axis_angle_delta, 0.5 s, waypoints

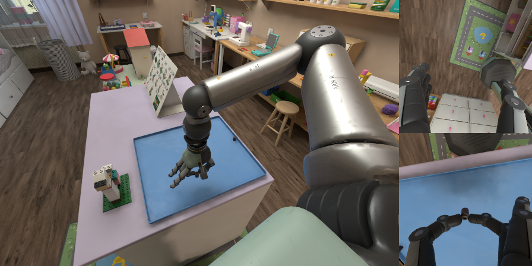R 412 -209 72, 1 1 -100, 22 98 1, 9, tips 0 -15 129, 23 94 137, 0 12 130, -23 91 139. L 421 556 251, 0 0 -100, 0 -100 0, 126, tips 0 76 145, 23 -74 147, 0 -74 147, -23 -74 147. Base. Head -32 43. Camera 124 -43 593, 62 -38 -69, -52 -85 0

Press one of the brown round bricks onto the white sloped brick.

right position: 3.9 10.8 8.3; rotation: 0.08 0.98 -0.20 0.4; gripper: 0.0; thumb: 0.0 0.7 -0.4; index: 0.0 -0.4 0.2; middle: 0.0 -1.1 -0.6; ring: 0.0 -0.1 0.1
left position: 0.0 0.0 0.0
base: 0.0 0.0 -0.1
head: 0.6 0.0
